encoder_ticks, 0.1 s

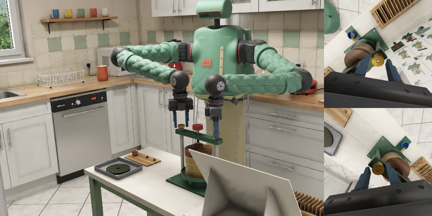R joints 95 21 -101 87 94 -80 -143, 844 32 269, 0 0 -100, -47 88 0, 42. L joints 78 35 -74 79 78 -97 149, 932 222 271, 0 0 -100, 96 29 0, 43. Torso joints 740. Base. Camera 2415 627 762, -89 -39 -24, -39 92 -5
3125,2286,898,3035,3119,1132,422,42,2930,2448,1208,2950,2931,950,3740,43,740,0,0,2048

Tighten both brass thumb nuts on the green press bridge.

3123,2285,896,3034,3119,1133,413,19,2928,2448,1207,2949,2930,951,3734,19,739,0,0,2048
